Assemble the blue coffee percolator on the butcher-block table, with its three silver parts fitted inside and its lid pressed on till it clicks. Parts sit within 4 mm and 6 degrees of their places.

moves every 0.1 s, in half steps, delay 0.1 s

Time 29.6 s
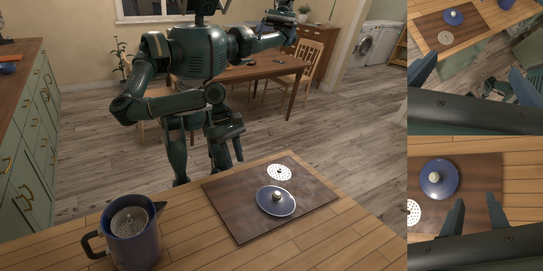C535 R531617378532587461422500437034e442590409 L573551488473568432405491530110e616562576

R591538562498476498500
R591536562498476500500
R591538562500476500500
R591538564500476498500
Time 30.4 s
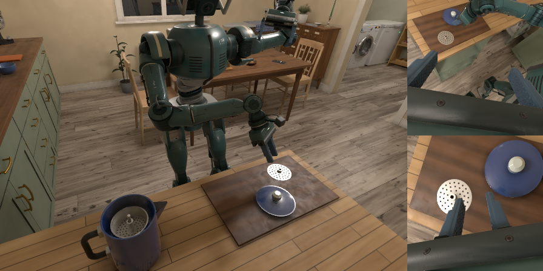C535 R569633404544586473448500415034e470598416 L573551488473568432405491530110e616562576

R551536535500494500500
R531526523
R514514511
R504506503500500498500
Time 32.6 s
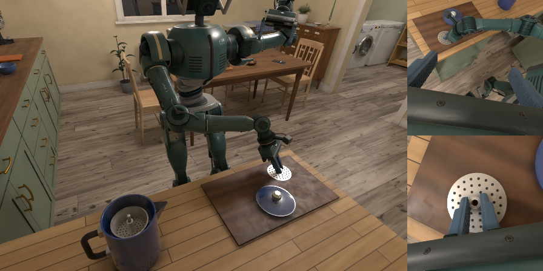C535 R582655413546585476453500412017e481606425 L573551488473568432405491530110e616562576

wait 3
R502502500
hold
hold
R502486500
R502468500
R500440498
R494418497
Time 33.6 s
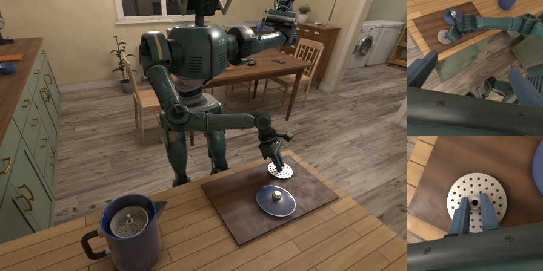C535 R582651413546585476453500412017e481605424 L573551488473568432405491530110e616562576

R482406489500504500500
R465404476500508500500
R444418460500514500500
R428436447500518500500
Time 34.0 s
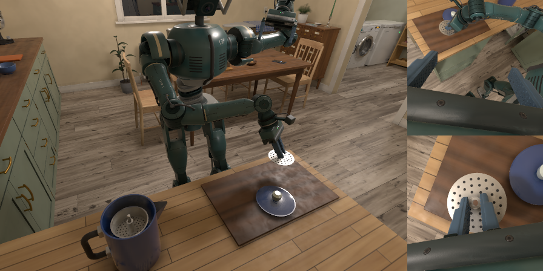C535 R577632409546585474450500414017e478598419 L573551488472568432405491530110e616562576

R415458441500520500500
R409470438500522502500
R407476436500522502500
R407474436500522500500
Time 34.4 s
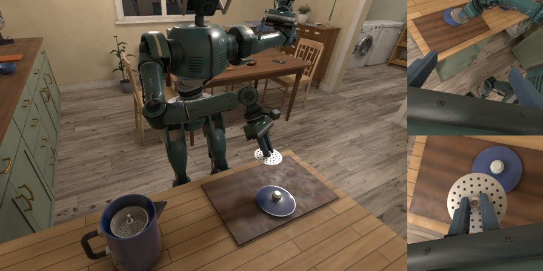C535 R559623397541585467437500422017e465594413 L573551488472568432405491530110e616562576

R407476438502522500500
R407476438502522500500
R407476438500522502500
R407476438500522502500
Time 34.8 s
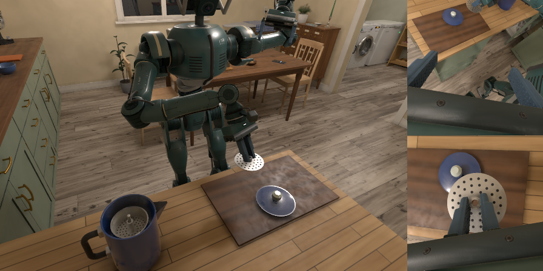C535 R539618384535585462426501433017e449592410 L573551488472568432405491530110e616562576

R407476436500522500500
R407478438500522500500
R405480438500522500500
R405480438500524500500
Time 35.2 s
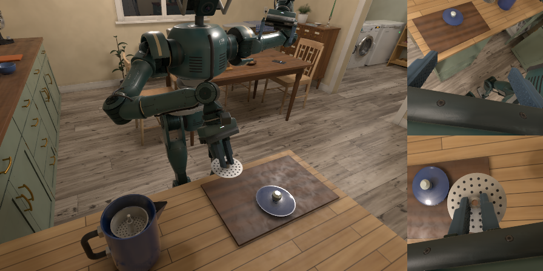C535 R520613370528585456416500446017e435589410 L573551488473568432405491530110e616562576

R405484438500524500500
R405486438500524502500
R405490438500522502500
R403492437498524500500
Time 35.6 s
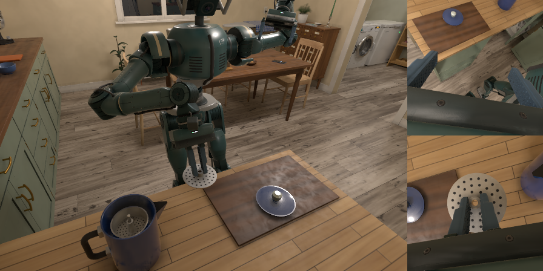C535 R500610357520586452408500461017e424586412 L573551488473568432405491530110e616562576

R405496440498524500500
R405498438500524500500
R405498438500524500500
R405500438500524500500
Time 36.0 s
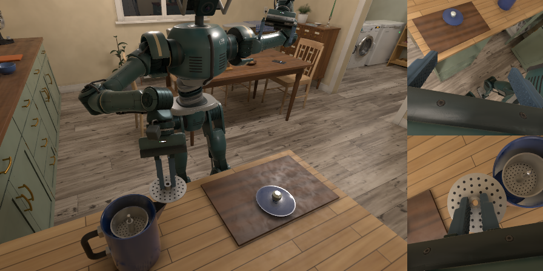C535 R480609344512586450403501478017e416583415 L573551488473568432405491530110e616562576

R412506445500520502500
R423512451500516502500
R445520464498512500500
R469522481498506500500
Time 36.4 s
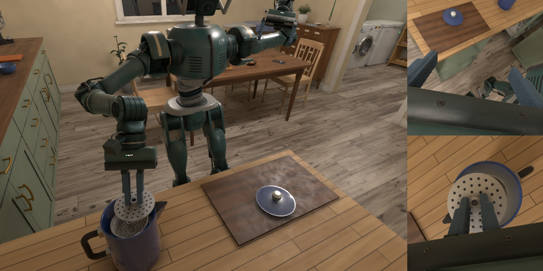C535 R462611332505586449400500491017e412582416 L573551488473568432405491530110e616562576

R487516494
hold
R500500500
hold
R502500500
R502508500
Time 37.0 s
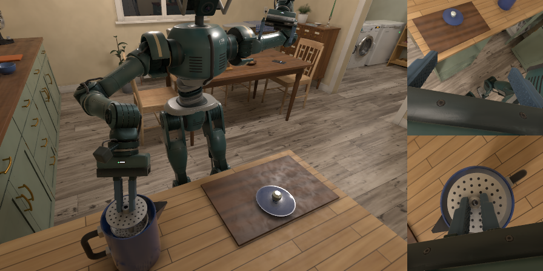C535 R459614331504585448400500492017e411583417 L573551488473568432405491530110e616562576

R502518498
R500522498
R500522500
R500522500
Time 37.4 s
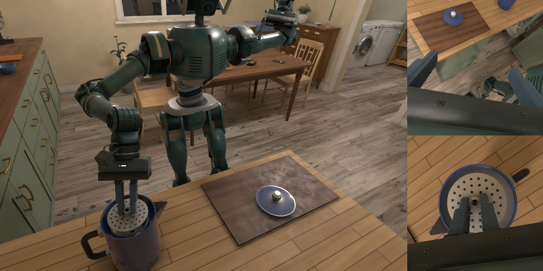C535 R460617330504585448400500492017e411584417 L573551488473568432405491530110e616562576

R500522500
R500522500
R500520500
R500512500
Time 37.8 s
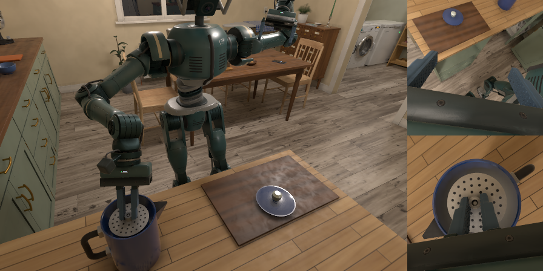C535 R460621330504585448400500492017e411585418 L573551488473568432405491530110e616562576

hold
hold
R500502500500500500517
hold
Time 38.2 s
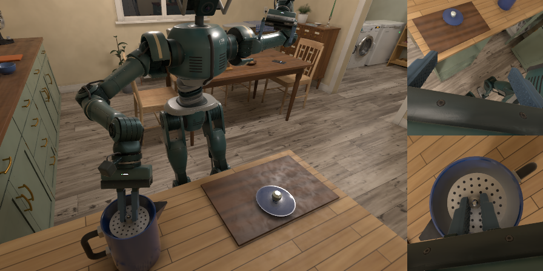C535 R460623330504585448400500492017e411586418 L573551488473568432405491530110e616562576

hold
hold
R500492500
R500478500
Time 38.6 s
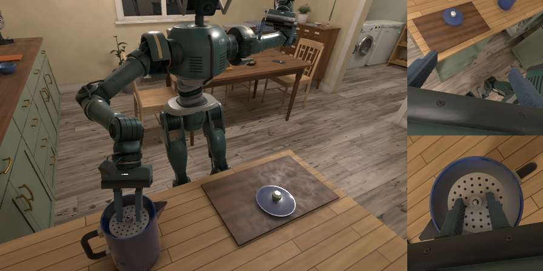C535 R460623330504585448400500492034e411586418 L573551488473568432405491530110e616562576

R504454501
R510432504500498500500
R531428511500494500516
R559446522500488500500
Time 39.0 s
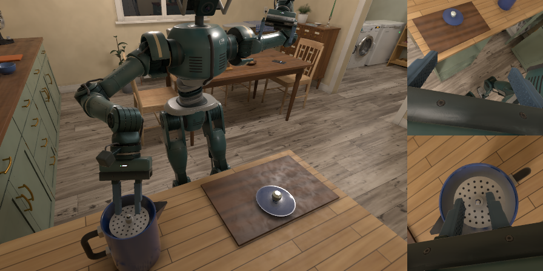C535 R461614331504585448400500492034e412583417 L573551488473568432405491530110e616562576

R586470533500482500500
R601490539500480500500
R607498542500480500500
R609502542500478500500
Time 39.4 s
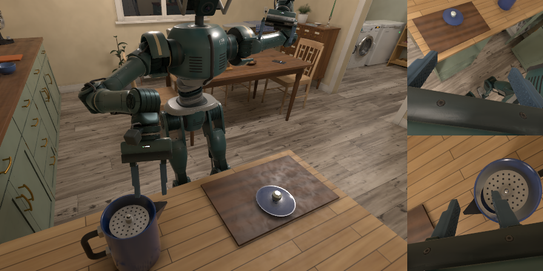C535 R480606338511585448402500479050e420582413 L573551488473568432405491530110e616562576

R609506542500478498500
R608512544500478498500
R607516542500478500500
R607520542500476500500
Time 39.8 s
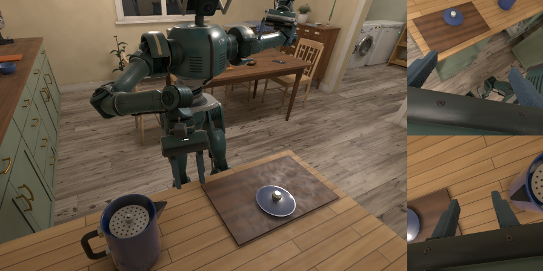C535 R499607346518585451406500466050e428584410 L573551488473568432405491530110e616562576

R607528542500476500500
R605534542500478500500
R603542541500478500500
R601546541500478498500
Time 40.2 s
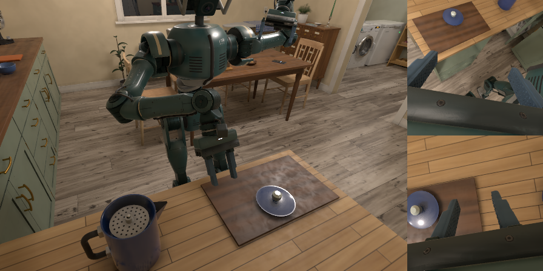C535 R522613355526585454413500450050e440587409 L573551488473568432405491530110e616562576

R597550540500478498500
R597550540498478500500
R597550540498478500500
R597550540500478500500
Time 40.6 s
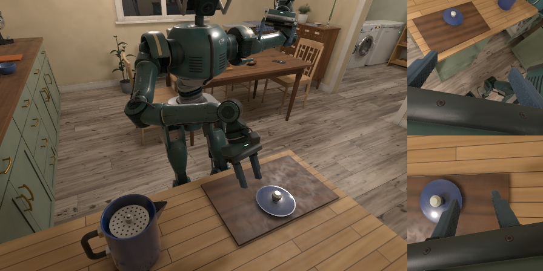C535 R542623364533585459422500437050e454592410 L573551488473568432405491530110e616562576

R591552539500482498500
R583552536500486498500
R564546529500490500500
R545536520
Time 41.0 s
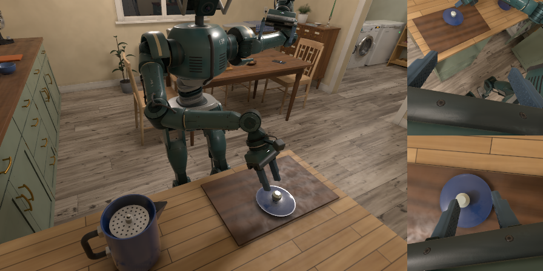C535 R564635373539585464432500427050e471596415 L573551488473568432405491530110e616562576

R525522510
hold
hold
hold
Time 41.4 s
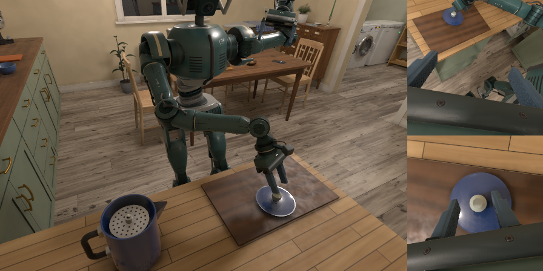C535 R568639375539585464433500426050e474596416 L573551488473568432405491530110e616562576

hold
R502512498
R502526498
R502540500
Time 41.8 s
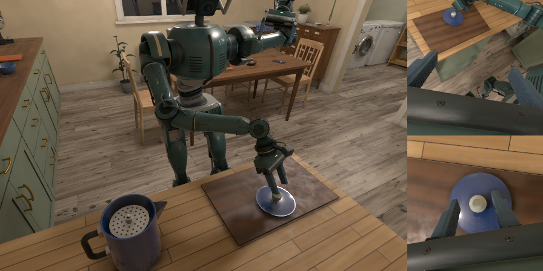C535 R568640375539585464433500426050e474597416 L573551488473568432405491530110e616562576

R500548498500500500493
R500544498
R500532498
R500518500
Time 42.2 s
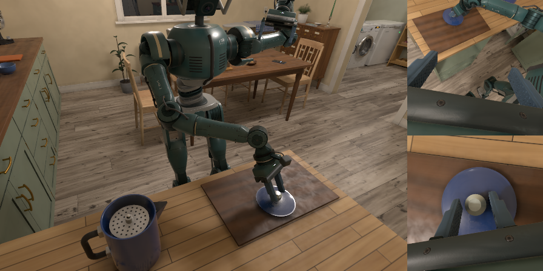C535 R569650375539585464433500426043e476600419 L573551488473568432405491530110e616562576

hold
hold
hold
R500500500500500500460
R500500500500500500460
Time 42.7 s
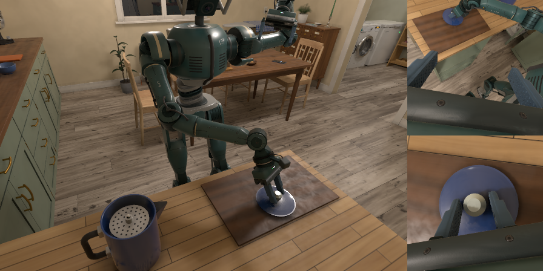C535 R569651375539585464433500426043e476601419 L573551488473568432405491530110e616562576

R500500500500500500463
hold
hold
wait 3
R500484500
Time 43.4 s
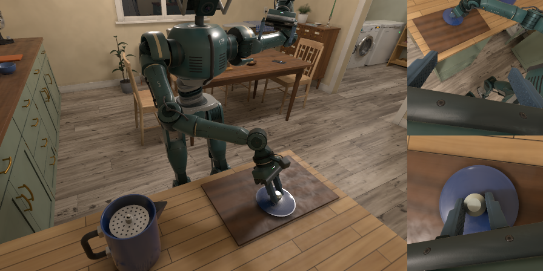C535 R569651375540585464433500426031e476601419 L573551488473568432405491530110e616562576

R500466500
R502440500
R498422500
R485406491500504500500
